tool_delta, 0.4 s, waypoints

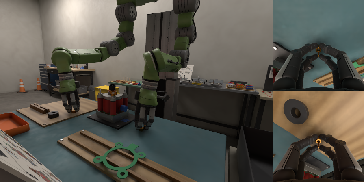R -307 234 650, 14 99 3, -20 0 98, 2, tips 19 -9 146, 18 9 147, -18 9 146, -18 -9 146. L 30 240 503, -13 99 -3, 19 0 -98, 2, tips 19 9 146, 18 -9 146, -18 -9 146, -18 9 146. Base. Camera 263, 1 20 98, 100 -3 0

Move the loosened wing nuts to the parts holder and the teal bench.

R500500501500500500508t500496500i500504500m500504500r500496500 L500500500500499500506t500503500i500497500m500497500r500503500 B500500500
